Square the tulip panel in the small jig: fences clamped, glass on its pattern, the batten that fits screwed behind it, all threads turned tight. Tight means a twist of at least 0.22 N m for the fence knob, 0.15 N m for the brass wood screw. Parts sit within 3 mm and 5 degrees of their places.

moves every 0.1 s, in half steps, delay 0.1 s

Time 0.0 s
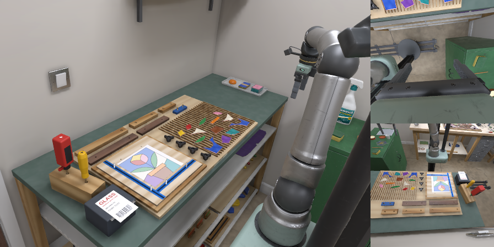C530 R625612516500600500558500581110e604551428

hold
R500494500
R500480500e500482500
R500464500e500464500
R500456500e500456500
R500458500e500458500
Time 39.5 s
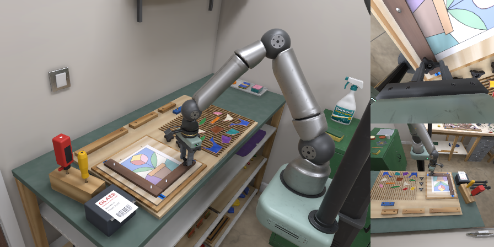C530 R514676469500600500451500587037e579556485

R504500502500576500500
R504500502500574500500
R504500500500560500500
R502500500500544498500
R502498500500524498500
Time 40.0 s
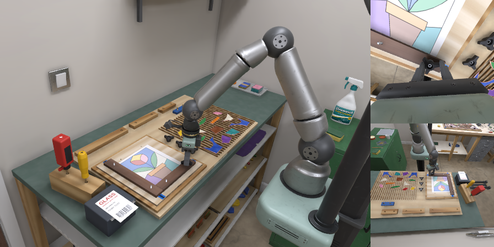C530 R515676469500600500515500599037e579553477

R502498500500510500500
hold
hold
R500500500500504500510
hold
hold
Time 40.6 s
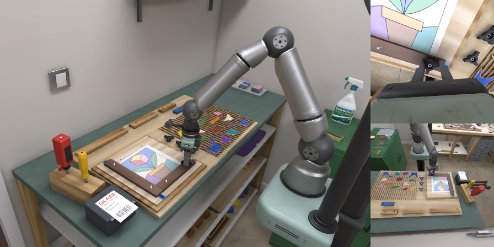C530 R515676469500600500518500598038e578553477

hold
hold
hold
R503474510500510500503
R509454527500524500500
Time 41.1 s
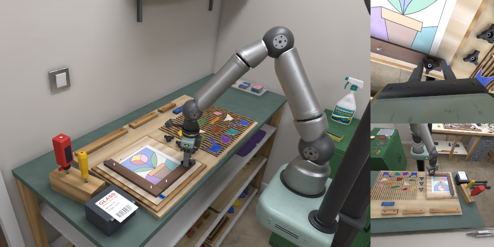C530 R515675470500600500520500598049e578552476

R518468559500550500500e532484503
R523492586500576500500e523494512
R526500598500586500500e517496512
R527500594500584500500e511498513
R522508576500568500500e503504514
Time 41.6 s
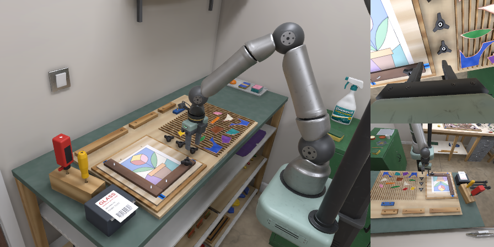C530 R521669490500600500573500568050e586549477

R514514555500548500500e497508512
R507510527502526500500e497506508
R503502508e498500502
R500500500500500500500e498500498
R500500500
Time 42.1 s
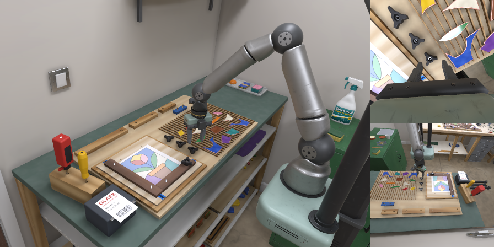C530 R524671500500600500591500542050e586550480

hold
R500504500
R500526498
R500548498
R500552500
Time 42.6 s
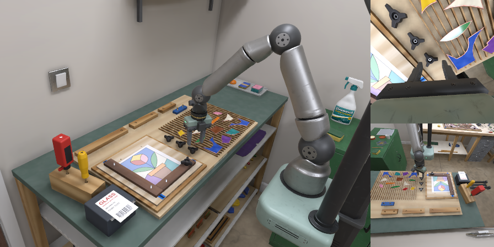C530 R524675500500600500591500542050e585551481

R500544500
R500526500
R500510500
hold
hold
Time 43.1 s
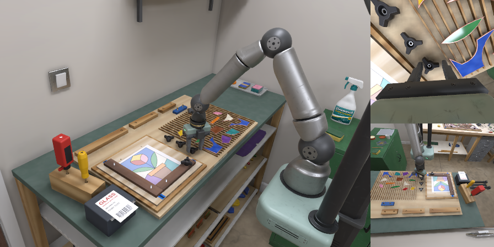C530 R524683500500600500591500543050e580555484

R498498500500500500460
R500498500500500500460
R500500500500500500460
R500500500500500500490
R500500500500500500490
R500500500500500500490
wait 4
R500470500
R497440494500498500500
